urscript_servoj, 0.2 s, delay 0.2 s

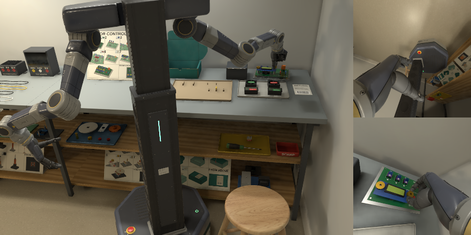R joints -77 -61 120 46 62 -53 -20, 241 -800 872, 2 -1 -100, 66 -75 2, 7, tips 16 32 124, 15 63 125, 7 45 63, -10 43 56, -22 42 51. L joints -36 -52 76 69 67 -100 56, 25 425 748, 26 -89 -38, 48 -23 85, 96, tips 15 12 123, 21 -106 124, 4 -106 125, -13 -107 122, -28 -104 102. Torso joints 598. Base. Camera -1228 220 1545, 83 -24 -50, -30 -95 -6
servoj([-1.3451, -1.0721, 2.1003, 0.8098, 1.0818, -0.9231, -0.3439]) # right
rq_move(238) # right
set_thumb([0.016, 0.032, 0.124]) # right
set_index([0.015, 0.063, 0.125]) # right
set_middle([0.007, 0.045, 0.063]) # right
set_ring([-0.010, 0.043, 0.056]) # right
set_little([-0.022, 0.042, 0.051]) # right
servoj([-0.6209, -0.9115, 1.3272, 1.2042, 1.1780, -1.7494, 0.9825]) # left
rq_move(0) # left
set_thumb([0.015, 0.012, 0.123]) # left
set_index([0.021, -0.106, 0.124]) # left
set_middle([0.004, -0.106, 0.125]) # left
set_ring([-0.013, -0.107, 0.122]) # left
set_little([-0.028, -0.104, 0.102]) # left
set_torso([0.598])
set_base([0.000, 0.000, 0.0000])

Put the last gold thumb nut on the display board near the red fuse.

servoj([-1.3508, -1.0674, 2.0998, 0.7944, 1.0856, -0.9106, -0.3551]) # right
rq_move(255) # right
set_thumb([0.016, 0.043, 0.121]) # right
set_index([0.017, 0.053, 0.122]) # right
set_ring([-0.010, 0.043, 0.055]) # right
set_little([-0.021, 0.042, 0.051]) # right
set_base([0.000, 0.000, -0.0003])
